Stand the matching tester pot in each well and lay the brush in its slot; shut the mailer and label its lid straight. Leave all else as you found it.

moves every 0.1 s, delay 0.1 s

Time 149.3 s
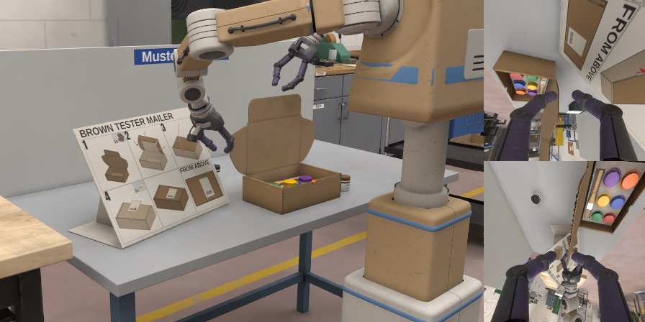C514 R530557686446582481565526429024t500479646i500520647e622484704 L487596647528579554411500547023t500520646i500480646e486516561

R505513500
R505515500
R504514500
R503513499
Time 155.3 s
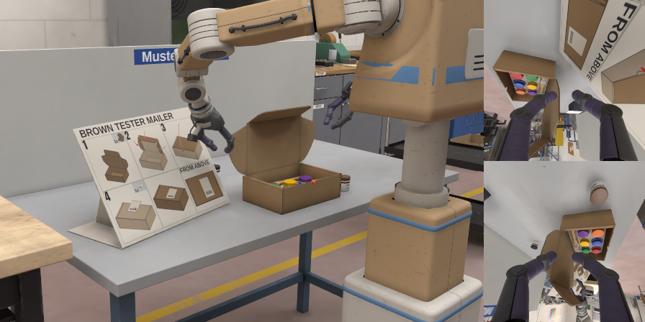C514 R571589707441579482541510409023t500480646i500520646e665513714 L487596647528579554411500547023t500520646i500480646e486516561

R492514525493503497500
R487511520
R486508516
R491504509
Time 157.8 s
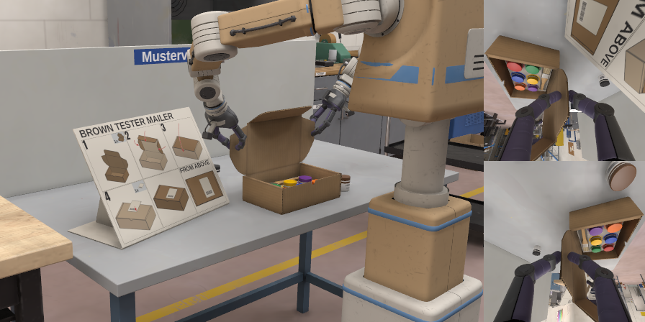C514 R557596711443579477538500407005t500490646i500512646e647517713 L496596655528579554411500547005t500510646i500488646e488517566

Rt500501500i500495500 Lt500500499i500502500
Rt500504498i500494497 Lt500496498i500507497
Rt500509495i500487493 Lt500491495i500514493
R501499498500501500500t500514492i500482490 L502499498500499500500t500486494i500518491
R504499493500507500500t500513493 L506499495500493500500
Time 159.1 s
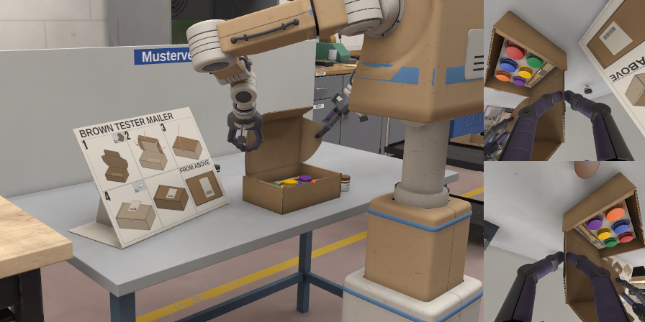C514 R561597701439579504493500400000t500494645i500508645e655522712 L506596650501579561400499503000t500506646i500492646e487522557

R493498482500517501500 L518498505501483500500
R491498483500518501500 L518498507500482500500
R489498484500518500500 L517498508500482500500
R488498486500517500500 L516498510500483500500
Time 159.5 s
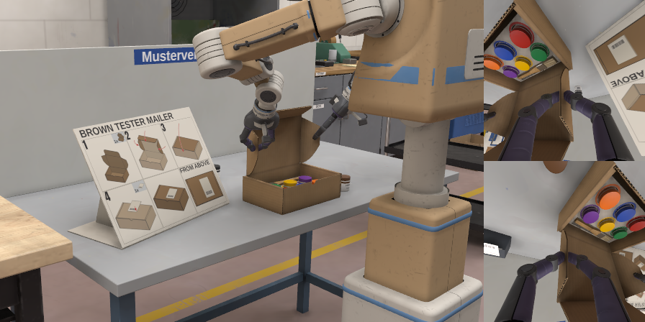C514 R559597694442579521467500406000t500494645i500508646e646526710 L512596652485579559403500476000t500506645i500492646e490526565

R488498488500515500500 L514498510500485500500
R492498492500510500500 L509498506500491501500
R497498496500502500500t500509496i500487494 L505499502500498501500t500491496i500514494
R503499500500493500500t500503499i500495498 L500499498500507500500t500497499i500505498
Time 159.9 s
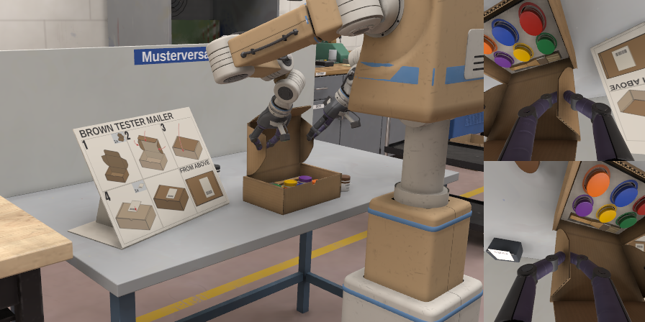C514 R555596691448579532447500415000t500494645i500509646e633530705 L516596655473579555410500456000t500506645i500491646e496530577

R507499504500486500500t500499500i500501500 L496499495500515500500t500501500i500499500
R508498506500482500500t500497500i500503500 L493498493500518500500t500503500i500497499
R507498507500481500500t500495500i500504500e527487511 L492498493500519500500t500505500i500496499
R507499508500481500500t500481500i500517500 L491499494500519500500t500519500i500483499
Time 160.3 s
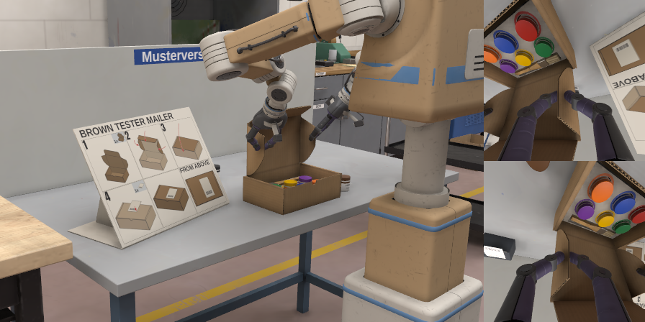C514 R557596692443579523463500407002t500492646i500511647e642527709 L514596654482579559404499472003t500508646i500489647e492527569

R508499508500481500500t500478500i500514500 L491499494500518499500t500522499i500485500
R508499509500482500500t500480499 L491498494500518499500t500521499i500489501
R508498510500482500500t500494500 L490498494500519500500t500506500
R508497508500482500500t500503500 L490498493500518500500t500497501i500499500
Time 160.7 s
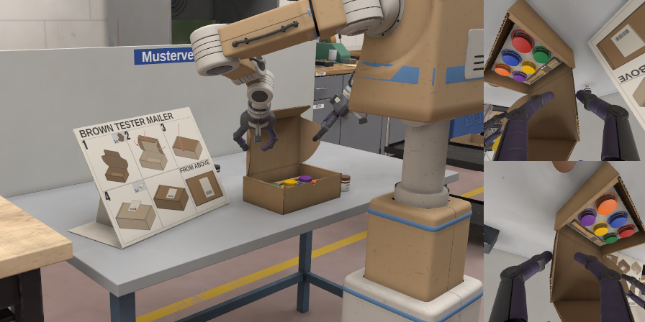C514 R559597696439579507489500401038t500470645i500524647e651523712 L511596652499579561400500499039t500530645i500475646e488524560

R509497507500482498500 L492498491498518500500
R511497505501483496500 L494497489496517501500
R512496504501484494500 L495496488495516502500e497484507
R513496503501483493500 L495495488494517503500e498484511
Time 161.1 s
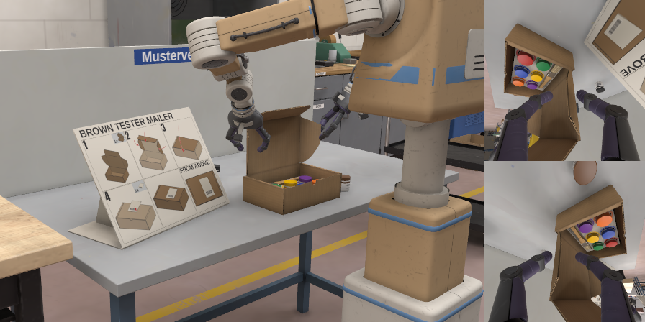C514 R563596699442581491516501401036t500473646i500526647e655519713 L508596648515581557403499526037t500527646i500474646e486520557

R511496503502483493500 L494495489493517503500e500487513
R507495506503483494500 L493495494494517503500e501486519
R501495509503483494500 L491496501495517504500e504488523
R495495513504483495500 L488495506495517505500e507488530
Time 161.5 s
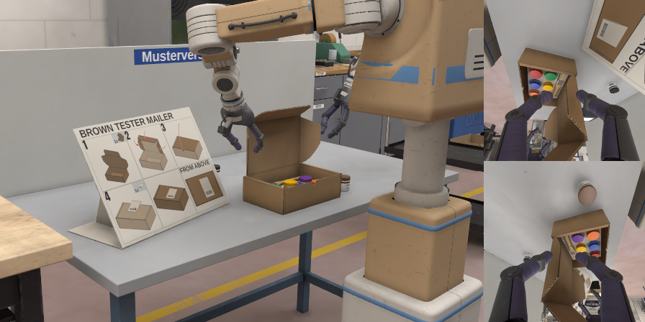C514 R568595701453586480541501409036t500473645i500526647e652513714 L505595644524586545413499550036t500527646i500474646e486513561

R491494515505483496500 L487494510496516505500e509487535
R491494515505483495500 L486494512496516505500
R490494514505483495500 L487494512497517506500
R489494510506484497500 L491494512497517506500
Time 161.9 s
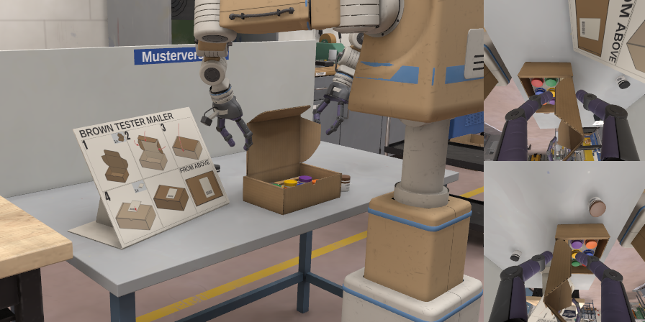C514 R564593707466591475563503423036t500473645i500526647e639508712 L499593648528590532429497570036t500527646i500474646e489507574

R488494505507485497500 L496494512498516507500
R487495500508484498500 L502494514499516509500
R486495496509484498500 L505495514500515509500
R486496495509485498500 L507496513500515509500
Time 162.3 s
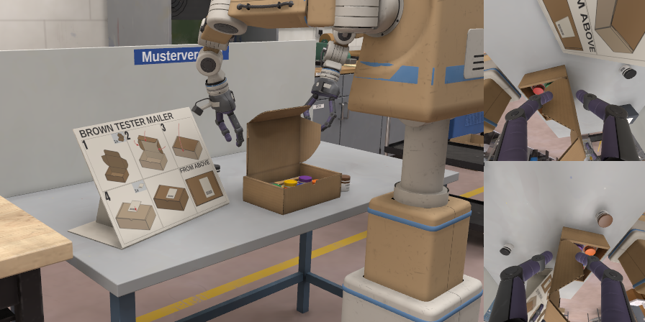C514 R559591710475594476581506441036t500473645i500526647e625503707 L496591654526594522450494586036t500527646i500474646e497503589

R486495494508486499500 L507496512500514508500
R492497496505492500500 L505497506500508505500
R499498498502498500500
L502498498
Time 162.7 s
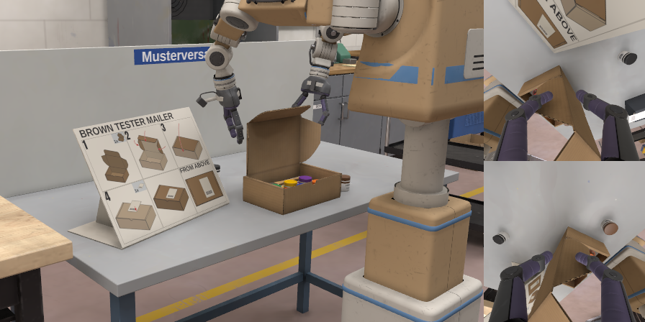C514 R553590709481597482590510458036t500473645i500526647e615501702 L498590659520596518467490594036t500527646i500474646e503501597

L501498498500500500500
hold
hold
L502499498
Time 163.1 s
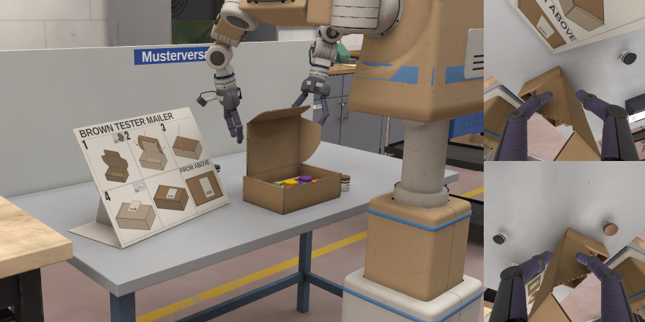C514 R553590709481597483590510459036t500473645i500526647e615501701 L498590659520596518468490594036t500527646i500474646e503501597

hold
R502499497 L502499497
L502499496
L502499496
R502498498
hold
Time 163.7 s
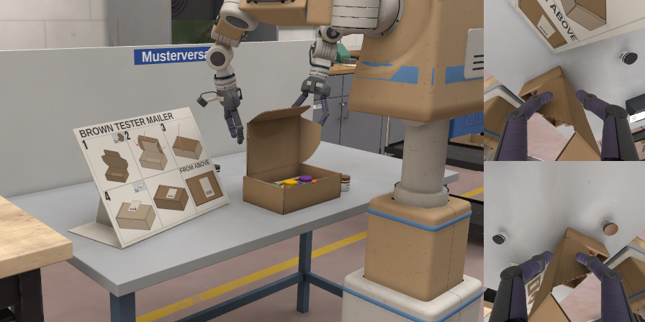C514 R553590709481597483590510458036t500473645i500526647e616501702 L498590659520596518468490594036t500527646i500474646e503501596

hold
R501499490500499500500 L510499496
R499499482 L518499495500499500500
R497498478500499500500 L521498497
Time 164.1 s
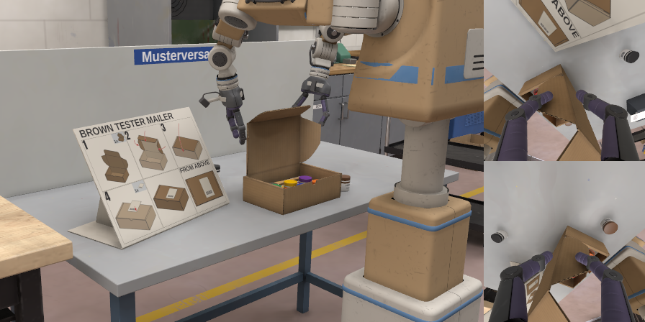C514 R553591706481597482591510459036t500473645i500526647e616501702 L501591658520596518467489594036t500527646i500474646e502501596

R496499477501499501500 L522499499501499501500
R499501477504500503500 L523501498503500503500
R503503478506500505500 L523503495506500505500
R507506478507500507500 L521506491508500507500
